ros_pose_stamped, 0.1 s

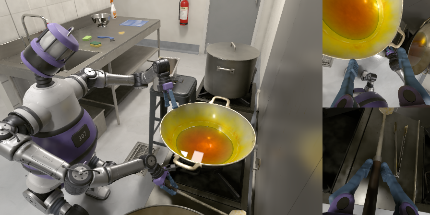R 656 18 211, 65 2 -76, 4 -100 0, 19. L 543 283 525, 37 -30 -88, 60 -64 47, 100. Camera 847 -606 1172, -31 76 -57, 93 37 -1
right_pose: {position: {x: 0.6561, y: 0.0176, z: 0.2110}, orientation: {x: -0.939, y: -0.019, z: -0.344, w: 0.005}}
right_gripper: {position: 0.0194}
left_pose: {position: {x: 0.5430, y: 0.2831, z: 0.5253}, orientation: {x: 0.899, y: 0.363, z: 0.117, w: 0.214}}
left_gripper: {position: 0.0997}

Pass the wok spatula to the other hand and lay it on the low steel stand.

right_pose: {position: {x: 0.6524, y: 0.0190, z: 0.1824}, orientation: {x: -0.937, y: -0.019, z: -0.349, w: 0.006}}
right_gripper: {position: 0.0000}
left_pose: {position: {x: 0.5429, y: 0.2830, z: 0.5254}, orientation: {x: 0.899, y: 0.363, z: 0.117, w: 0.214}}
left_gripper: {position: 0.1000}
